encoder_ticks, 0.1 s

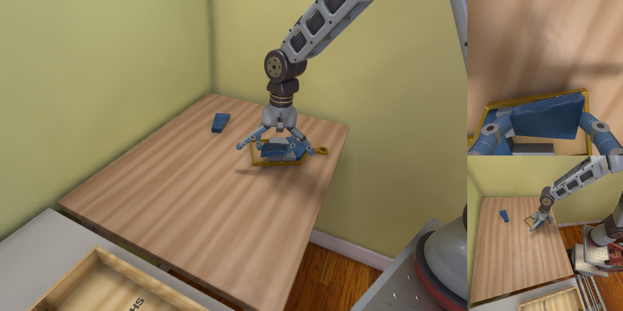R joints -2 27 115 1 38 -45, 789 18 74, 0 1 -100, 69 73 0, 126, tips 19 -99 131, 18 104 128, -18 42 151, -18 -42 150. Torso joints 355. Camera 355 519 550, 62 -50 -61, -62 -78 1
2027,2351,3359,2057,2485,1533,126,19,-99,131,18,104,128,-18,42,151,-18,-42,150,355

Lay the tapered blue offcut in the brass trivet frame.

2061,2383,3312,2046,2496,1462,126,19,-99,131,18,104,128,-18,25,149,-18,-26,149,355
